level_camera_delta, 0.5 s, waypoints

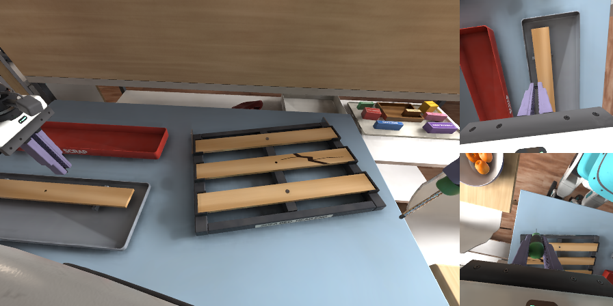R 316 209 153, 0 100 0, -100 0 -1, 29. L -422 396 305, 1 100 0, -6 0 -100, 9. Base. Head 16 48. Camera 497, 0 75 66, 100 0 0

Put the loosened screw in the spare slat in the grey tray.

R500499500500500500471 L405525490500504500491 B500500500
